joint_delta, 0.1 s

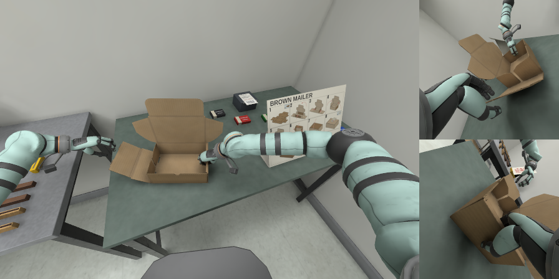R joints 71 44 -85 95 75 -34 -3, 493 -37 36, 26 -2 -97, 16 99 2, 3, tips 12 32 102, 18 47 103, 3 49 103. L joints 31 58 -15 72 138 -80 -51, 527 349 119, 17 -34 -92, -41 83 -39, 24, tips 13 -21 104, 18 -58 106, 4 -58 105. Torso joints 266. Base. Head -5 42. Camera 127 -7 592, 67 -7 -74, -9 -100 1

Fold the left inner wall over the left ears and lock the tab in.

R497495498492499502497497t505529484i499487494m501491496 L471442549420548484401499t500500500i500500500m500500500 B500500500
